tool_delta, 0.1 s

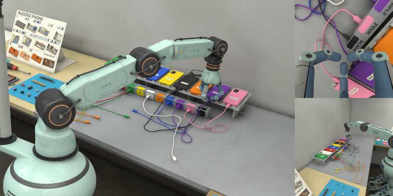R 269 918 1465, -8 99 -12, 51 15 85, 15, tips 0 -15 132, 13 8 132, -14 8 132. Base. Camera 1019, 0 53 85, 100 0 0

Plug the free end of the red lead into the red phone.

R502502514504502505501t500500500i500500500m500500500 B500500500
